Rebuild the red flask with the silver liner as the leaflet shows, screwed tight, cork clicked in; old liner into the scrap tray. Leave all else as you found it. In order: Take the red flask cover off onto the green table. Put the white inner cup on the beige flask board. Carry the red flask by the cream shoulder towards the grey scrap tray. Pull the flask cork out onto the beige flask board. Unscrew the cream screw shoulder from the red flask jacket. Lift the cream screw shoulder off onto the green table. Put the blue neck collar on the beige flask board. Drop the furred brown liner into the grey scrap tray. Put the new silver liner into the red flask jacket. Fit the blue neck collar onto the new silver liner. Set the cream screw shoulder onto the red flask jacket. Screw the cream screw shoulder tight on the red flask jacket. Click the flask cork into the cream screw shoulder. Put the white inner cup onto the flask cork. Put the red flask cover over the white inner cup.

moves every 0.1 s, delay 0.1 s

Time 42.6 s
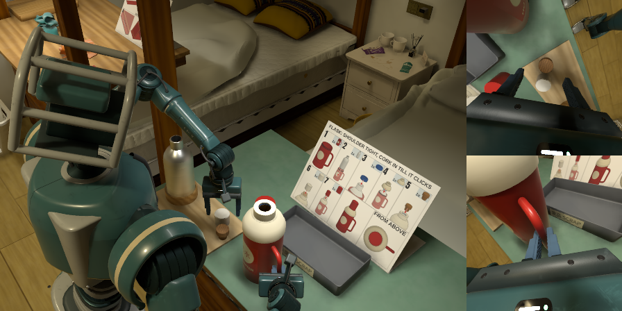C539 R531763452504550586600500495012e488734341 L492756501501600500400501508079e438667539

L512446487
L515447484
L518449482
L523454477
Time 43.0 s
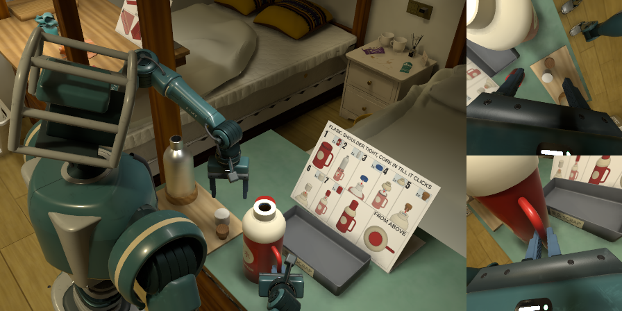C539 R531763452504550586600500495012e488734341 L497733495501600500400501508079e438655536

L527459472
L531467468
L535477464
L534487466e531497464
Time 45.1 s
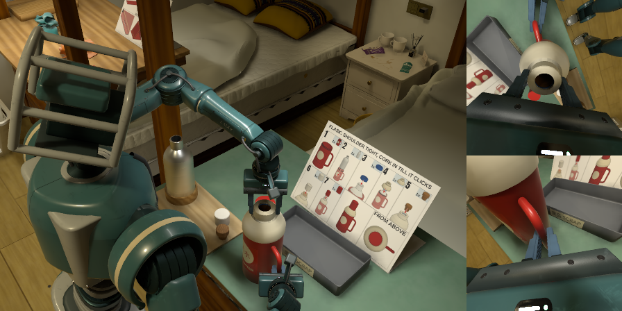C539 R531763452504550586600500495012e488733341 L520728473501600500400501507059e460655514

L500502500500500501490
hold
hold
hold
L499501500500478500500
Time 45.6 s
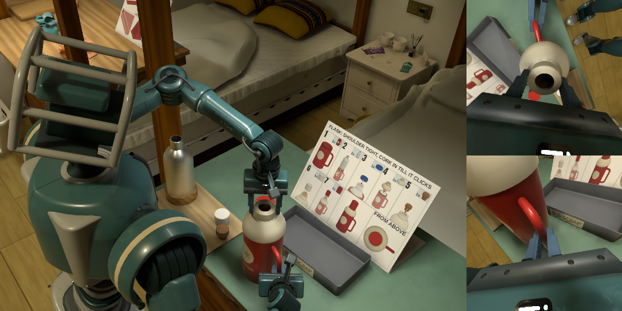C539 R531763452504550586600500495012e488733341 L520728473500600500400500507059e460655514

L499501500500455501500
L499501500500444501500e500489494
L499501500500443501500
L500501500500444501500
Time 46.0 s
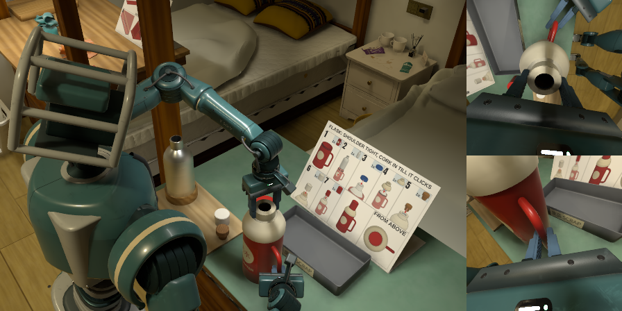C539 R531763452504550586600500495012e488733341 L520727473501600500415501448059e460652513

L500501500499444501500
L500501500499444501500
L500501500499444501500e500489492
L500501500499445501500
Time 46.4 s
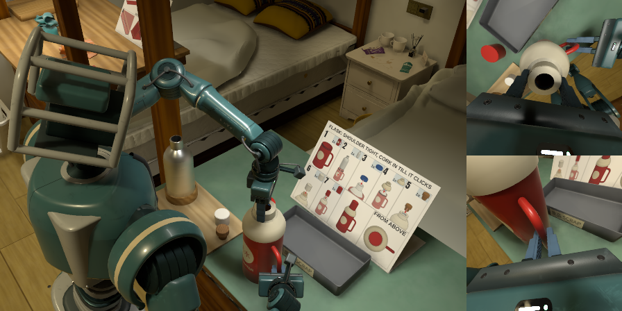C539 R531763452504550586600500495012e488734341 L520727473501600501480501402059e460648510

L500501500498445501500
R501501500 L500501500498444500500
L500501500498444500500
L500501500498444500500
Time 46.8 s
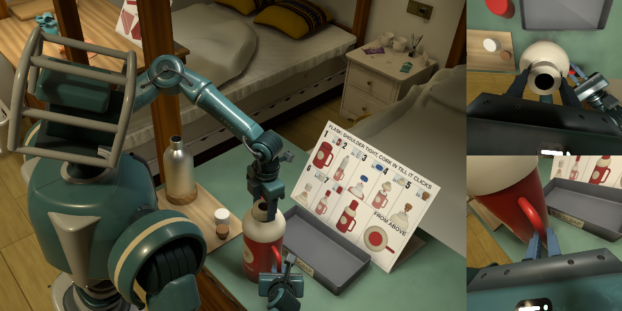C539 R531763452504550586600500495012e488734341 L520727472500600501558501418059e460643506

L500501501498444500500e499493495
L500501501499444500500e499498500
L500500501499444500500e499500502
L500500501499444500500e499501503
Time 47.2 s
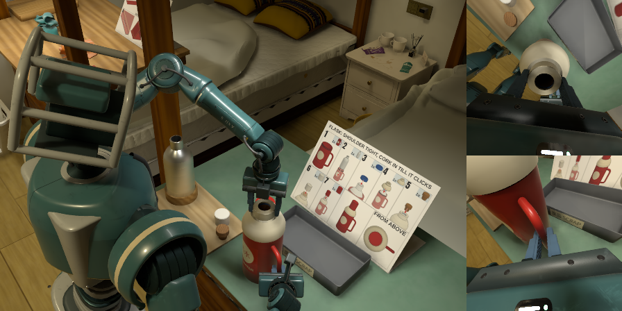C539 R531763452504550586600500495012e488733341 L520727472499600501599501486059e460640503

L500500501500448500500
L500500501500467500500
L500501501500488500512
hold
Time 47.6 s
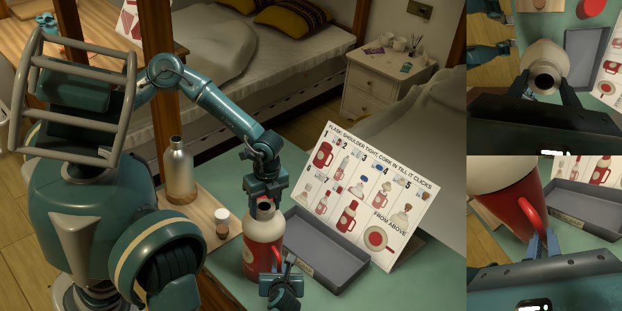C539 R531763452504550586600500495012e488734341 L520727472499600500590500545061e460639502

L500500501500500499500
L500499500
L500499500500504500500
L500500500500524500500
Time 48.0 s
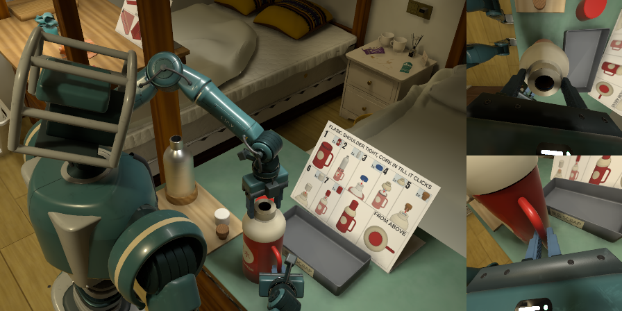C539 R531763452504550586600500495012e488733341 L520727473500600501590500545071e460639502

L500500500500544500500
L500500500500554500500
L501500500500556500500
L501500500500557499500
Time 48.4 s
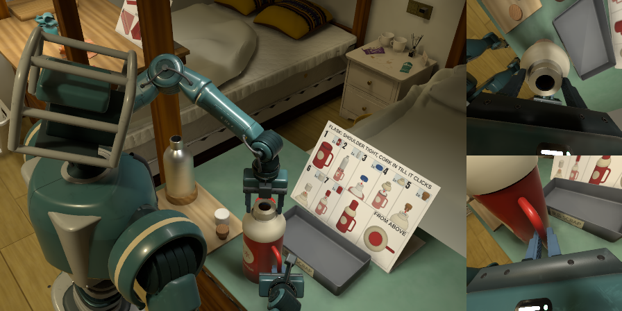C539 R531763452504550586600500495012e488733341 L520727473500600500599500483071e460642506

L500500500500557499500
L500500500500557500500
L500500500500557500500
L500500500501557499500
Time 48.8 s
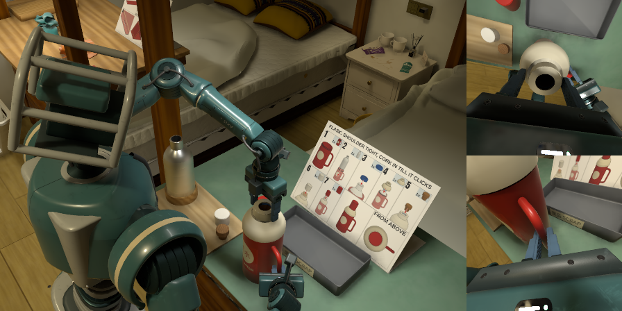C539 R531763452504550586600500495012e488733341 L520727473500600500553500415071e460648510

L500500500501556499500
L501500500500556500500
L500500500500557500500
L500501500500557500500
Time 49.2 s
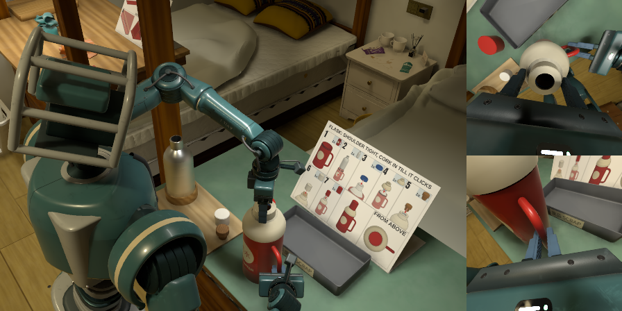C539 R531763452504550586600500495012e488733341 L520727473500600500474500403071e460652513

L500500500500557500500
L501500500500557499500
L501500500500557499500e500505502
L500500500501556500500
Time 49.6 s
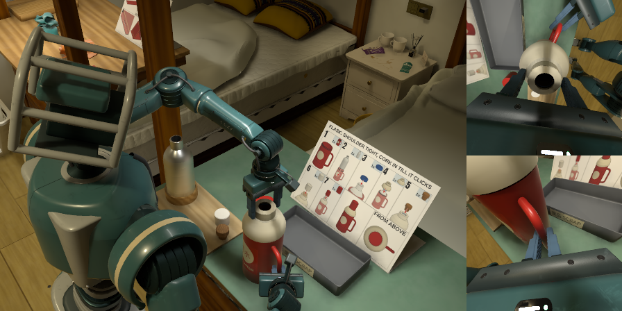C539 R531763452504550586600500495012e488733341 L520727473500600500411500455071e460657515

L500500500501556500500
L500500500500557500500
L500500500500557500500
L500501500500557499500
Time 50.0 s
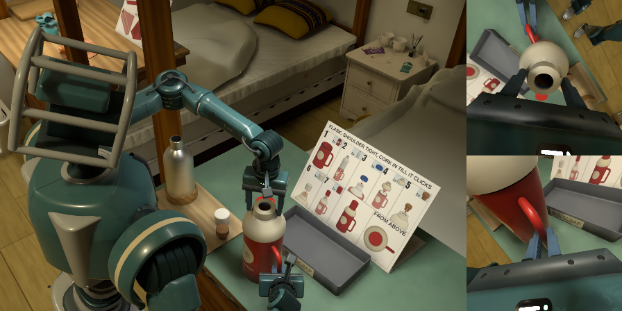C539 R531763452504550586600500495012e488734341 L520727473500600500406500535071e460659515

L500500500500557499500
L500500500501557500500
L500500500501557500500
L501500500500557500500e500501500
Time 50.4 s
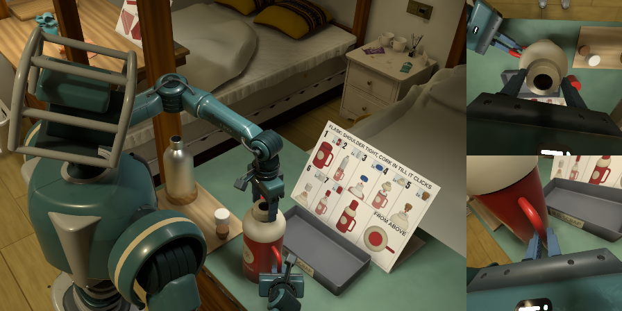C539 R531763452504550586600500495012e488734341 L520727473500600500463500593071e460662517

L500501500500553500500
L500500499500533500500
L500500500500512500500
L501500500500502500500
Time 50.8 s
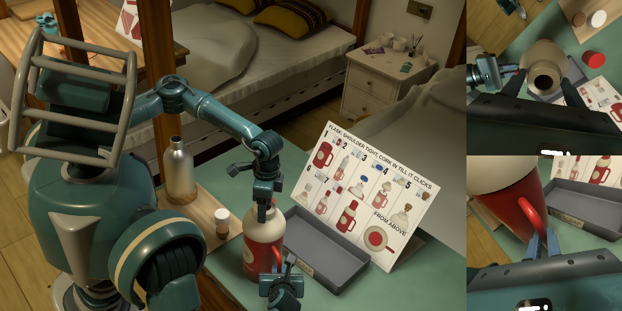C539 R531763452504550586600500495012e488734341 L520727472500600500523500597071e460663517

L500501500500500500460
L500500500500500500460
L500500500500500500460
L500500500500500500460
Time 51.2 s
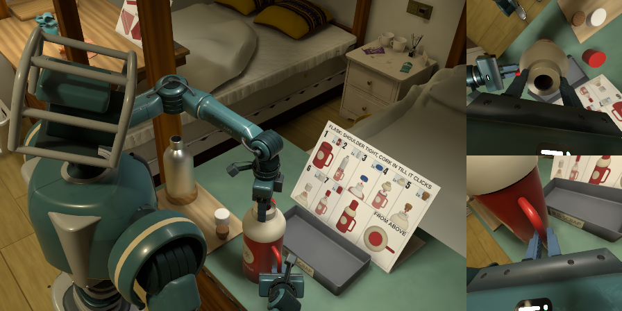C539 R531763452504550586600500495012e488734341 L520727472500600500524500597060e460663517

L500500501500499500490
L501500501500499500490
L501500501500500500490
hold
hold
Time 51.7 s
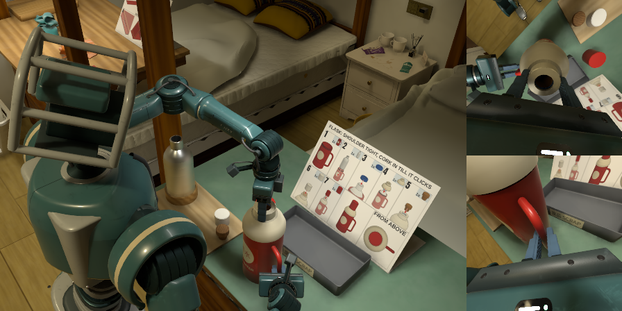C539 R531763452504550586600500495012e488734341 L520727472500600500524500597059e460663517

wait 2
L500500501500477500500
L500500501500454500500
L500500501500443500500
L500500501500442501500
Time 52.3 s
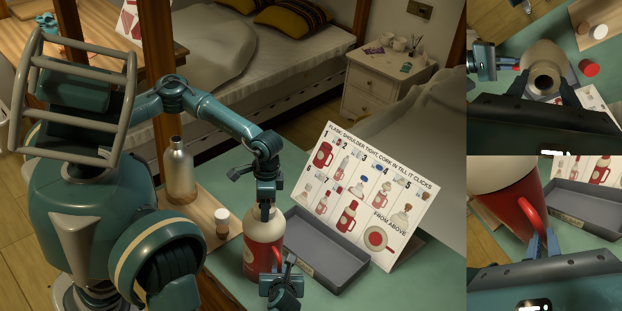C539 R531763452504550586600500495012e488734341 L520727472500600500492500600059e460663517

L500500501500443501500
L500500501499443501500
L500500502499443501500
L500500502499442501500e500492498
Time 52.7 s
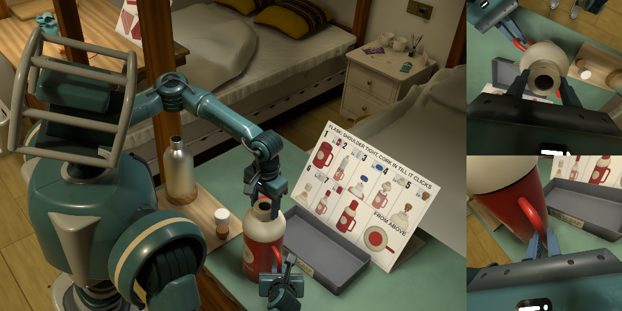C539 R531763452504550586600500495012e488734341 L520727472500600500421500561059e460661516

L500500502500442501500
L499500501500442501500
L499500502500442501500
L499500502499443501500
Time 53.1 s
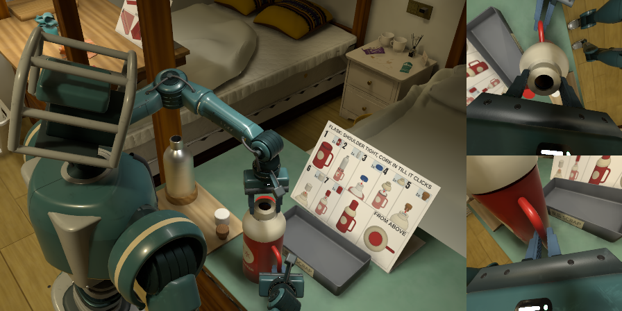C539 R531763452504550586600500495012e488734341 L520726472500600500402501483059e460658515

L499500501499443501500e499490497
L499500501499442501500
L499500501499442501500
L498500501499443501500
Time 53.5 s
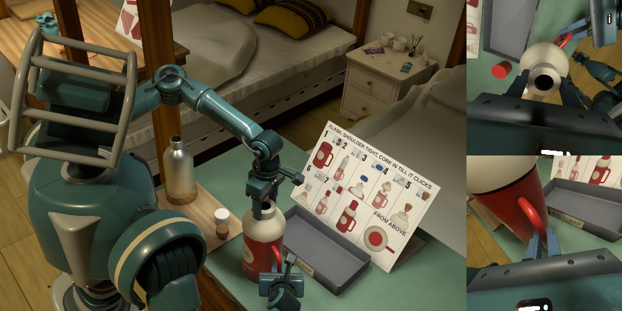C539 R531763452504550586600500495012e488734341 L520726472501600501447501415059e460654513

L498500500498443501500
L498500500498443501500
L499500500498442501500e499489495
L499500499498442501500
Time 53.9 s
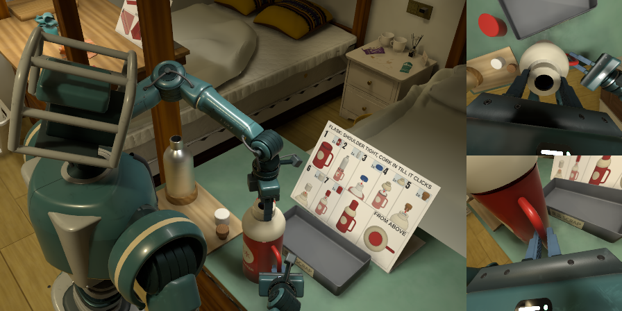C539 R531763452504550586600500495012e488734341 L520726473501600502526501404059e460650512

L499500499498443500500
L499500499498443500500
L499501499498443500500
L500501499499443500500
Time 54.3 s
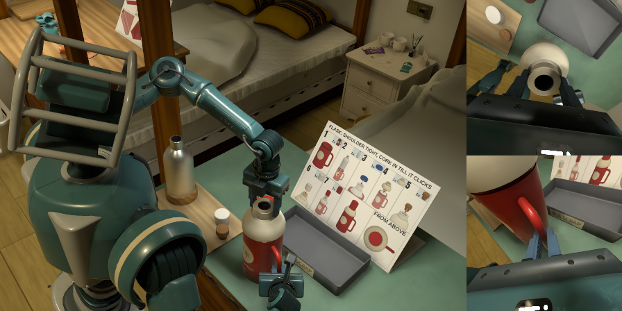C539 R531763452504550586600500495012e488733341 L520726473500600501589501455059e460645508

L500501499499443500500
L500501500499447499500
L499501500500467499500e499490492
L500501500500488499512
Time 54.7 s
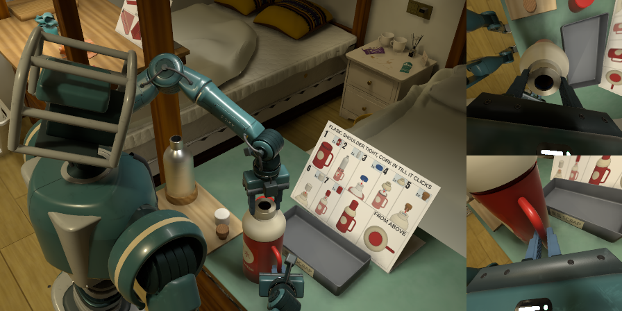C539 R531763452504550587600500495012e488733341 L520726473499600500594500535059e460641505

L500501500
hold
L500500500500500500500
L501499500500503500500
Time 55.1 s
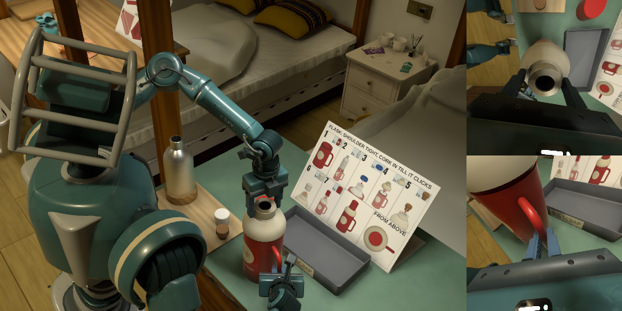C539 R531763452504550586600500495012e488734341 L520726473500600500589500545071e460640504

L501500500500522500500
L500500500500542499500
L500500500500551500500
L500499500500553500500
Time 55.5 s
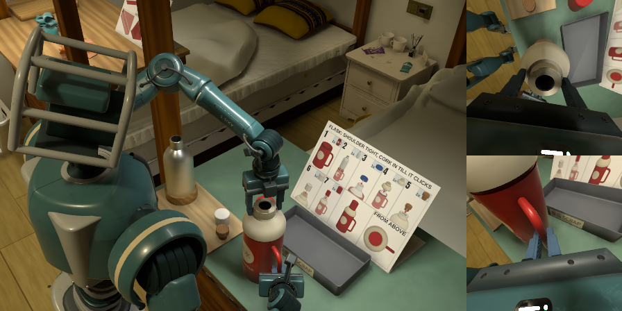C539 R531763452504550586600500495012e488734341 L520726473500600500599500516071e460642506

L500500500500553500500
L500500500500554499500
L501500500500554499500
L500500500501553499500
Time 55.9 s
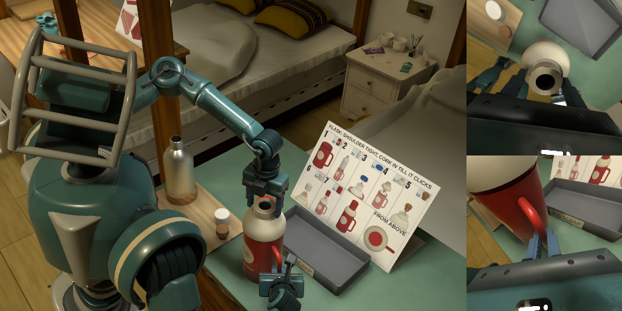C539 R531763452504550586600500495012e488733341 L520726473500600500581500441071e460647510

L500500500501553500500
L500501500500553500500
L501501500500553500500e500507504
L501500500500553499500
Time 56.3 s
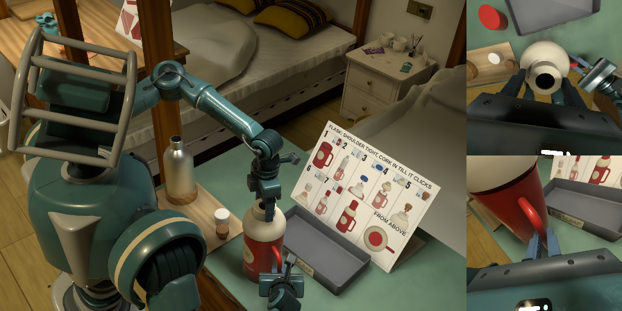C539 R531763452504550586600500495012e488734341 L520726473500600500516500401071e460651512

L500500500500553500500
L500500500500553500500
L500500500500554499500
L500500500500554499500
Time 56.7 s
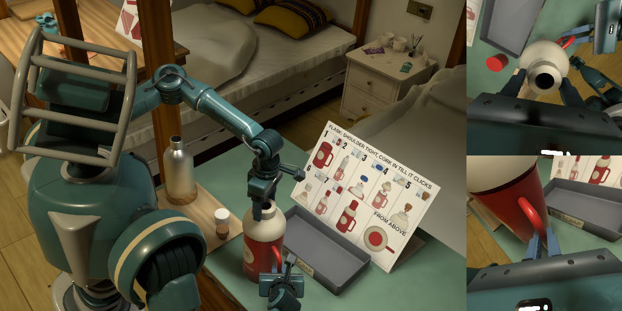C539 R531763452504550586600500495012e488733341 L520726473500600500442500418071e460654514

L500500500501553500500
L500500500501553500500
L500500500500553500500
L500500500500550500500
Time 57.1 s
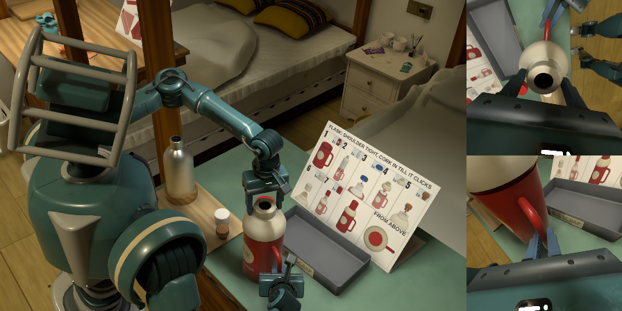C539 R531763452504550586600500495012e488733341 L520726473500600501401500483071e460658515

L501501500500532500500
L501500500500512500500
hold
L500500500500500500460
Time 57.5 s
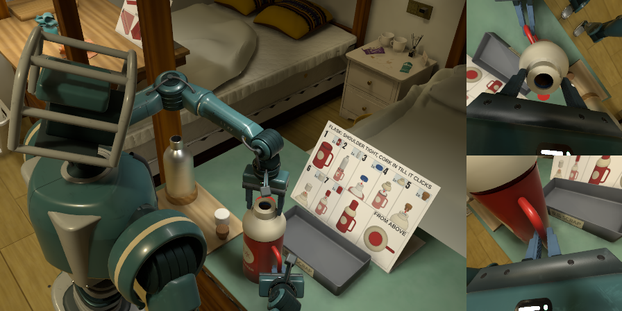C539 R531763452504550586600500495012e488733341 L520726473500600500405500531071e460660516

L500500500500500500460
L500500500500500500460
L500500500500500500460
L499500500500500500490
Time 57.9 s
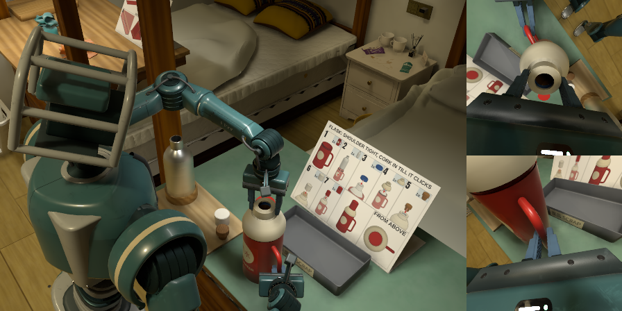C539 R531763452504550587600500495012e488733341 L520726473500600500405500531059e460660516

L499500500500500500490
L499500500500500500490
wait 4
L500500500500478500500e500494498
L500500500500457500500
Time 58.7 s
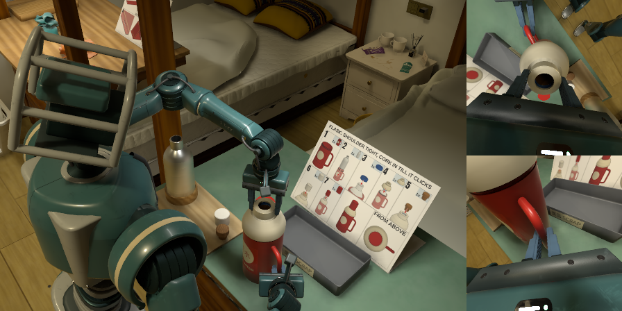C539 R531763452504550587600500495012e488733341 L520726472500600500404500528059e460660516

L500500500500448500500
L499500500500448500500
L499500500499448501500
L500500500499448501500
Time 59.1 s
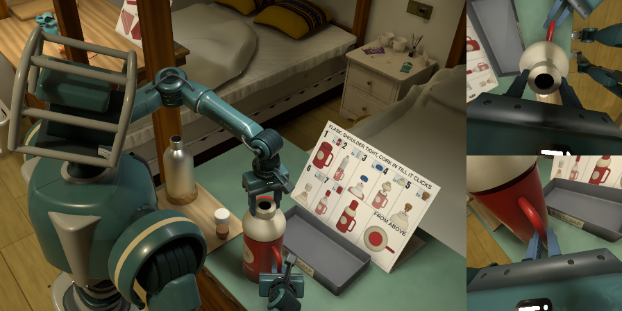C539 R531763452504550587600500495012e488733341 L520726473500600501411501455059e460657515

L500500500499447501500e500491496
L499500500499447501500
L499500500499448501500
L500500500499448501500
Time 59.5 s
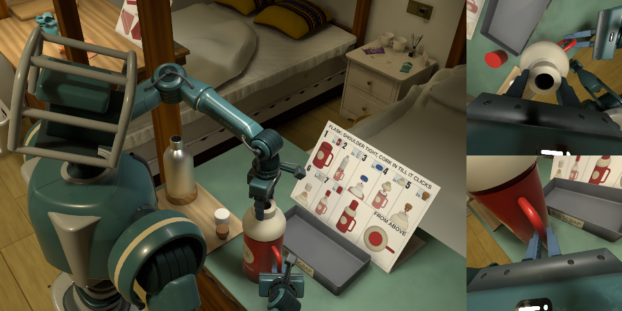C539 R531763452504550586600500495012e488734341 L520726473500600501467501405059e460653513

L500500500499447501500
L500501500499447500500
L500501500498448500500e499489495
L500501501498448500500
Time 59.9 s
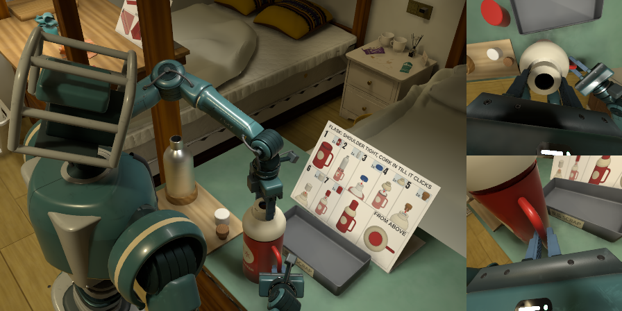C539 R531763452504550586600500495012e488734341 L520725472500600501542501409059e460650511

L500500501499446500500
L500499501499445500500
L500499501499445500500
L500498501499445500500
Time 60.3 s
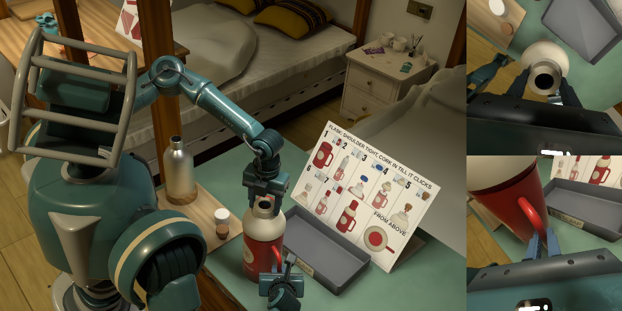C539 R531763452504550586600500495012e488734341 L520725472500600501594501466059e460645508

L500497501499444500500
L500497501499448500500
L499498501500467500500
hold
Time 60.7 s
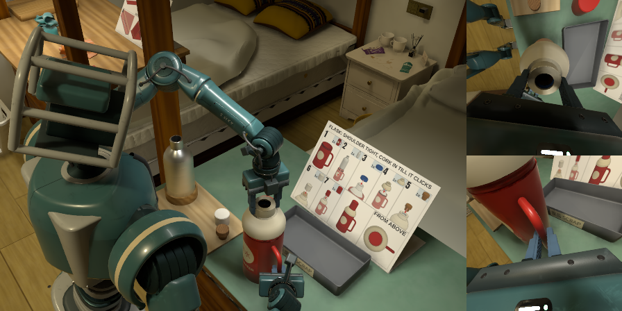C539 R531763452504550586600500495012e488734341 L520724473500600500591500541059e459640505

hold
L500500500
L500498500
L500490500
L500480500500500500500
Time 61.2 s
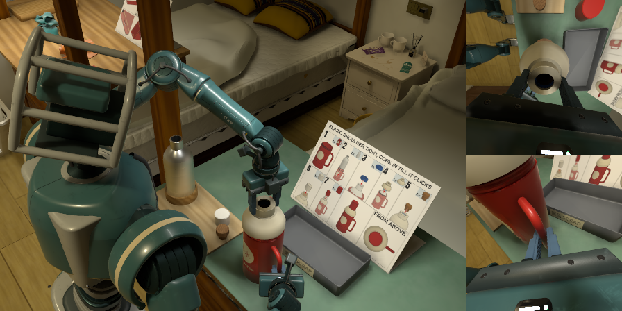C539 R531763452504550586600500495012e488734341 L520724473500600500590500544059e459639504

L501471500
L501468500
L500471500
L500479500
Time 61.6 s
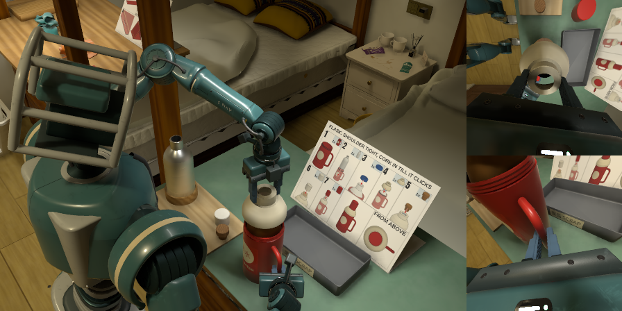C539 R531763452504550586600500495012e488733341 L520712473500600500590500544059e456635504

L500489500
hold
hold
hold
L499492509500502500500
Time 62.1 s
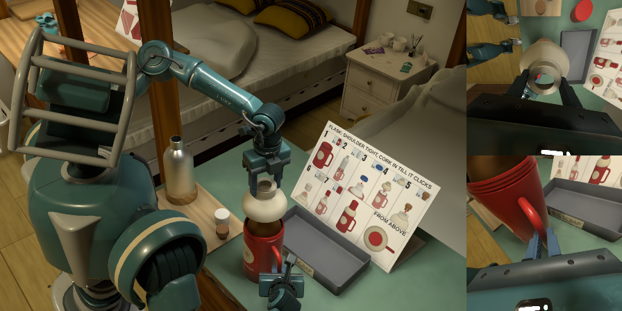C539 R531763452504550586600500495012e488734341 L520707473500600500590500544059e455632504

L497485520500505500500
L495487536500508500500
L494496547500510500500
L493502553500510500500
